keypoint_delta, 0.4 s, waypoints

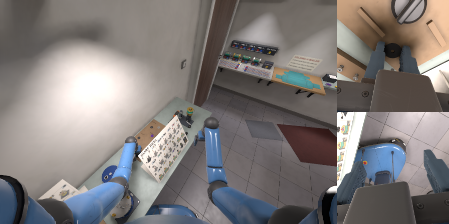R 235 728 392, 0 100 0, 100 0 -2, 94. L -256 942 401, 0 100 0, 100 0 6, 27. Base. Camera 962, 0 72 69, 100 0 0

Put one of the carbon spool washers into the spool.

R500500500 L497452517494500499507500499 B500500500
